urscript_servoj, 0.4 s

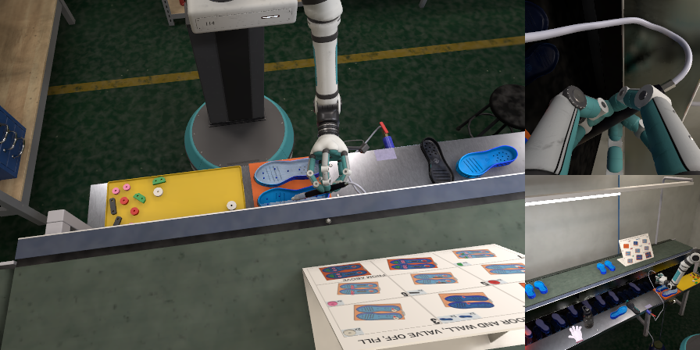R joints -33 59 106 46 -69 45, 696 214 178, 97 -17 -17, -5 -83 55, 16, tips 0 -10 139, 11 -9 141, 9 17 143, -8 17 144, -11 -10 141. Torso joints 764. Base. Camera 1037 -17 1035, -43 6 -90, 15 99 0
servoj([-0.5793, 1.0216, 1.8486, 0.8091, -1.2070, 0.7839])
rq_move(229)
set_thumb([0.000, -0.010, 0.139])
set_index([0.011, -0.009, 0.141])
set_middle([0.009, 0.017, 0.143])
set_ring([-0.008, 0.017, 0.144])
set_little([-0.011, -0.010, 0.141])
set_torso([0.764])
set_base([0.000, 0.000, 0.0000])

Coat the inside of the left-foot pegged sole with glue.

servoj([-0.4456, 1.1006, 1.8882, 0.6519, -1.2781, 0.6306])
rq_move(254)
set_thumb([0.001, -0.001, 0.132])
set_index([0.001, 0.017, 0.127])
set_middle([0.008, -0.016, 0.123])
set_ring([-0.008, -0.015, 0.123])
set_little([-0.002, 0.012, 0.130])
set_base([0.000, 0.000, 0.0002])
